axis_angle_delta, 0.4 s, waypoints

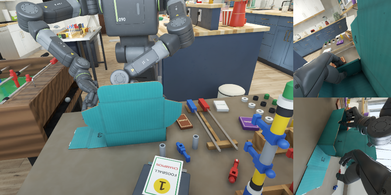R 555 -84 90, 76 -11 -64, 20 98 6, 29, tips 15 25 125, 23 69 126, 6 69 125, -10 41 65, -21 40 59. L 508 177 47, 21 27 -94, 23 -95 -22, 5, tips 17 -38 124, 23 -57 124, 6 -57 124, -10 -44 57, -22 -41 51. Base. Camera 1056 201 450, -87 -12 -48, -11 99 -5

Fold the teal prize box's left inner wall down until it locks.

right position: 0.7 -3.1 -0.2; rotation: -0.28 0.74 -0.61 19.2; gripper: 4.4; thumb: 0.0 -0.7 0.0; index: 0.0 0.7 0.0; middle: 0.0 0.7 0.0; ring: 0.0 0.0 0.0; little: 0.0 0.0 -0.1
left position: -0.1 0.0 -0.6; rotation: 0.93 0.24 0.27 7.4; gripper: 0.0; thumb: 0.0 -1.4 -0.5; index: -0.1 0.5 -0.1; middle: -0.1 0.5 -0.2; ring: 0.0 0.1 0.0; little: 0.1 0.0 0.1
